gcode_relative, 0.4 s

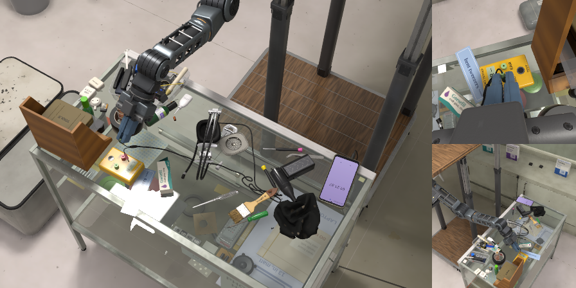R 245 847 122, 6 68 -73, 100 -8 0, 7. Camera -490 1466 1495, 31 -45 -84, -84 -54 -2

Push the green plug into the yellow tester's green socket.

G91 G1 X0.0 Y0.0 Z0.0 A0.0 B0.0 C0.0 S0.0
